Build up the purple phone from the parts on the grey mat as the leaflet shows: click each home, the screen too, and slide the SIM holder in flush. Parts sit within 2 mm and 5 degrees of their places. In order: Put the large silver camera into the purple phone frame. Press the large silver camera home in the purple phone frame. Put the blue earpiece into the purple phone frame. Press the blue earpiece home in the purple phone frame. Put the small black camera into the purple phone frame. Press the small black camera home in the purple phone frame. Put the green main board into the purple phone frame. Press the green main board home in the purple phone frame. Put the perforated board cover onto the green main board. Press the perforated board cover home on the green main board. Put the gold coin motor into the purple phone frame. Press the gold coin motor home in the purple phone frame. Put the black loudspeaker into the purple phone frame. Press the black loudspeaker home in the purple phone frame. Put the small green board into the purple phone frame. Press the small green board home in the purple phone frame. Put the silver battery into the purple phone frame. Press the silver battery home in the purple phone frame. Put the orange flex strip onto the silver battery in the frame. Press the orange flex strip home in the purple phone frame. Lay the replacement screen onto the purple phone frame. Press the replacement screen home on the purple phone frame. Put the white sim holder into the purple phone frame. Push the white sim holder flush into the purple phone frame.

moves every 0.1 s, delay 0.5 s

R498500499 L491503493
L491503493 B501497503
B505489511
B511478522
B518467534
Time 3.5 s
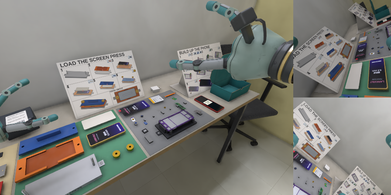C533 R531521337449507586580468550142t500418647i571541647m429541647e622547289 L417565339558508581581501442142t500582647i571459647m429459647e350562225 E494532

R503502501 L496502496 B523458543
B527450551
B530444558
B533441563
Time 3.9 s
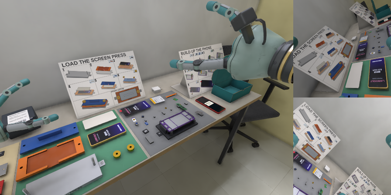C533 R532521338449507586580468551142t500418647i571541647m429541647e624547290 L417565339558507581582501442142t500582647i571459647m429459647e351563227 E494532

L485505495500501499500 B534439564
B534439563
B532442560
R497500498 L488503491 B529447555
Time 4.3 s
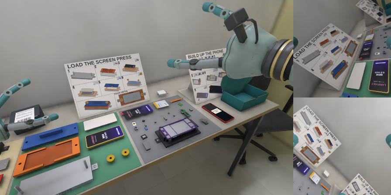C532 R529521340449507586580469551142t500418647i571541647m429541647e616547296 L415564342557508581582501442142t500582647i571459647m429459647e346567231 E494532

L485504492 B525454548
B520462539
B515474529
L497497490501501501500 B508485517
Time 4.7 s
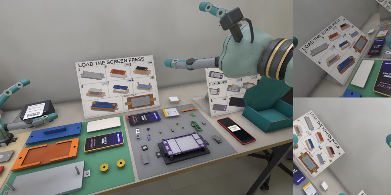C532 R528521340449507586580468551142t500418647i571541647m429541647e615546295 L414565342558508581581501442142t500582647i571459647m429459647e346568230 E494532

L505496493
L504497497
L502498500
L502499503501501499500
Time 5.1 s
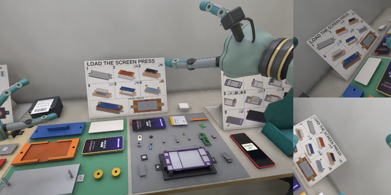C533 R530520339448507585580467551142t500418647i571541647m429541647e623546293 L416566341558507581581499442142t500582647i571459647m429459647e353566229 E494532

L504499504
hold
hold
hold
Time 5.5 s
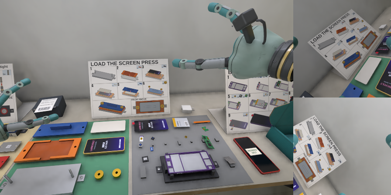C532 R533520340449507586580468551142t500418647i571541647m429541647e625548291 L417565341559507581581501441142t500582647i571459647m429459647e352565230 E494532

hold
hold
R501499499
hold
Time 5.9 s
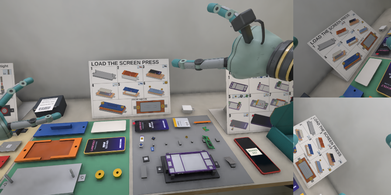C532 R533521340449507586580468551142t500418647i571541647m429541647e625548291 L419565342559506580580501441142t500582647i571459647m429459647e353567231 E494532

hold
E494504
R500499499 E474520
E446542
R500499499 E423560
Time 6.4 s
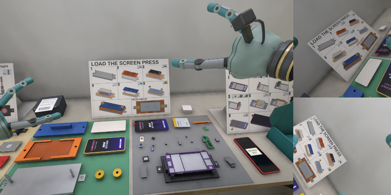C532 R533521340449507586580468551142t500418647i571541647m429541647e626548291 L419565342559506580580501441142t500582647i571459647m429459647e353567232 E494532

E419563
E439547
hold
hold
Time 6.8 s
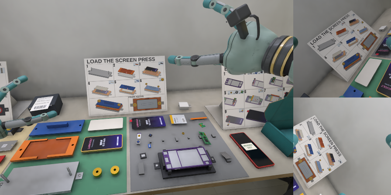C536 R524519343442507581576468557142t500418647i571541647m429541647e620547301 L410564336553506585585501447142t500582647i571459647m429459647e353566221 E490536

hold
hold
hold
hold
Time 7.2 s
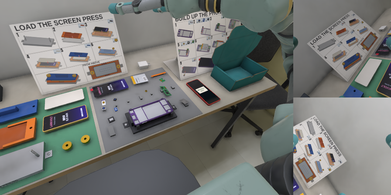C548 R491515348422507562557468576142t500418647i571541647m429541647e595543335 L384559309527506596596501473142t500582647i571459647m429459647e361562183 E474548

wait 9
R500509500494501498500t500502500i498499500m502499500
R498520500488503496500t500511500i491495500m509495500
R496534501481505494500t500512500i490494500m510494500
R494542502476507492500t500510500i491495500m509495500
R493550503473509491500t500507499i491495499m509495499
R493555504471511490500t500506500i491495500m509495500
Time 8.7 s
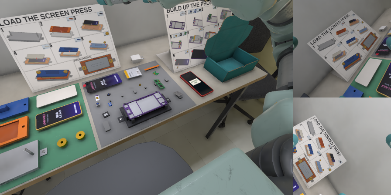C549 R489515348421507561556468577142t500418647i571541647m429541647e593542337 L383559308526506596597501474142t500582647i571459647m429459647e362562181 E473549

R493558503470514489500t500505500i491494500m509494500
R493560503470516488500t500506500i490494500m510494500
R492560503472518488500t500507500i490494500m510494500
R492560504473519488500t500508500i490494500m510494500
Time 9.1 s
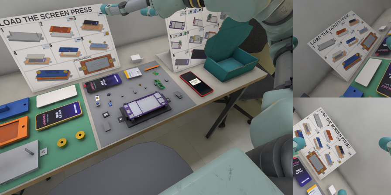C549 R488526349425525561558481579122t500431647i560534647m440534647e589541339 L383559308526506596597501474142t500582647i571459647m429459647e362562181 E473549

R492560504475520488500t500508500i490494497m510494497
R492560504477520487500t500508500i490494493m510494493
R493556503480520488500t500508500i490494489m510494489
R494551503484518489500t500509500i490495489m510495489
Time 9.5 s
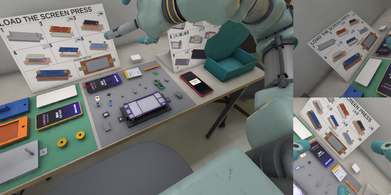C549 R486546350439553559569499573099t500439647i548527647m452527647e579541344 L383559308525506597597501474142t500582647i571459647m429459647e362561181 E473549

R496542502488515491500t500512493i496498494m504498494
R497533501492511494500t500512490i497499496m503499496
R499521501495507496500t500512487
Rt500512495i492495496m508495496
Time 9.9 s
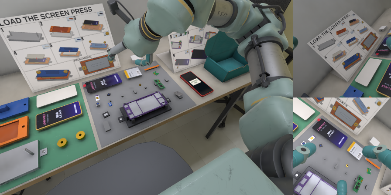C549 R483567352460576551583507555072t500449647i535520642m465520642e567542348 L383559308525506597597501474142t500582647i571459647m429459647e362561181 E473549

Rt500499501i499500500m500499500
Rt500499499
Rt500501497i499499499m501499499
Rt500510495i489493493m512494493
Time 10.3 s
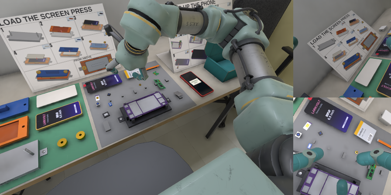C549 R482581352476586545592505539051t500463639i528516633m472516633e560546349 L383559308526506596597501474142t500582647i571459647m429459647e362561181 E473549

Rt500501498i502501500m499501500
hold
R502498499
R503497499
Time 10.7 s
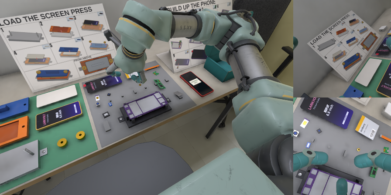C549 R482583353478587545593504537045t500467635i525515632m474514632e560546350 L383559308526506596597501474142t500582647i571459647m429459647e362561181 E473549

hold
R502498499
hold
hold
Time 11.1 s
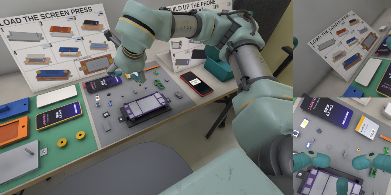C549 R482583353478587545593504538042t500470632i525515631m475514631e560546350 L383559308526506596597501474142t500582647i571459647m429459647e362561181 E473549

R491507497496499498500t500507500i493496500m507496500
R480516495492498496500t500501500i498499499m502499499
R467528492487498493500t500509496i487492494m513493494
R458534490484497491500t500504500i496498500m504498500
R452540489481497489500i498499502m502499502
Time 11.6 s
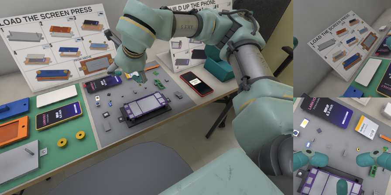C549 R482582352478587545593504538046t500469632i527516632m473515632e560546350 L383559308526506596597501474142t500582647i571459647m429459647e362561181 E473549

R449541488480497489500t500501502i500500503m500500503
R451541488480497489500t500502501
R455538488482497491500t500506497i490494495m510494495
R462532490485497493500t500502500i499499500m501500500
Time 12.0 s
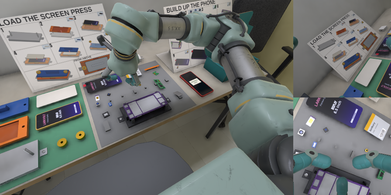C549 R474590350483593534592503539027t500477630i518510629m482510629e549549351 L383559308525506597597501474142t500582647i571459647m429459647e362561181 E473549

R470526492488498495500t500506497i493496496m507496496
R481516495492499497500t500498502i504502503m496502503
hold
hold
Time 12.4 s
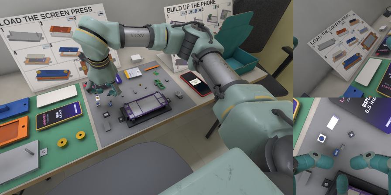C549 R458604346495599511591500542023t500480632i517510631m484510631e530555350 L383559307525506597597501474142t500582647i571459647m429459647e363561181 E473549

hold
hold
R502505500
R503511499
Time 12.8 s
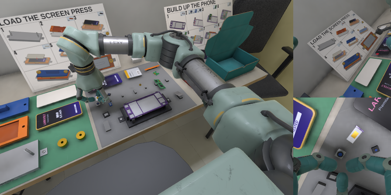C549 R450611344500600500590500543021t500481632i516509632m485509632e520559347 L383559307526506596597501474142t500582647i571459647m429459647e363561181 E473549

R504518499
R505519499500500499500
R504517499
R503513500
R501507500
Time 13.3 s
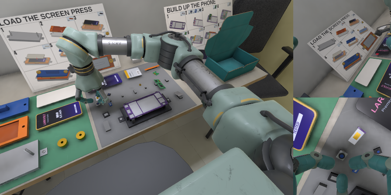C549 R450612344499600500590501543024t500479633i517510633m483510633e520560347 L383559307526506596597501474142t500582647i571459647m429459647e363561181 E473549

hold
hold
hold
R501499499t500505500i496498500m504498500
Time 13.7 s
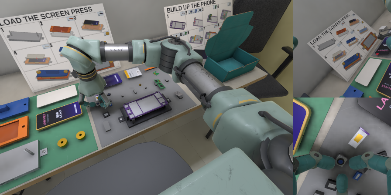C549 R451618344500600500590500543024t500479633i517510633m483510633e521564347 L383559307526506596597501474142t500582647i571459647m429459647e362561181 E473549

Rt500506500
Ri495497500m505497500
Rt500499500i495497500m505497500
Rt500498499i499500500m505497500
